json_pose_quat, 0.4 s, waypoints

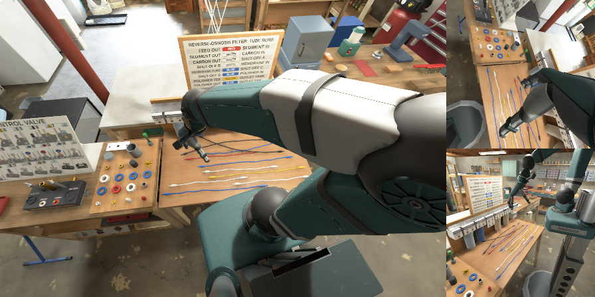R 325 145 463, -31 -15 -94, 85 41 -34, 96, tips 15 -12 123, 21 106 124, 4 106 125. Base. Head -18 58. Camera 5 152 980, 50 -16 -85, -31 -95 0
{"arm": {"position": [0.325, 0.145, 0.463], "rotation": [0.092, -0.523, -0.835, 0.146], "gripper": 0.096, "thumb": [0.015, -0.012, 0.123], "index": [0.021, 0.106, 0.124], "middle": [0.004, 0.106, 0.125]}, "base": [0.000, 0.000, 0.000], "head": [-0.314, 1.017]}

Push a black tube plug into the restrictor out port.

{"arm": {"position": [0.324, 0.145, 0.464], "rotation": [0.091, -0.524, -0.834, 0.146], "gripper": 0.074, "index": [0.016, 0.106, 0.124], "middle": [0.006, 0.046, 0.089]}}
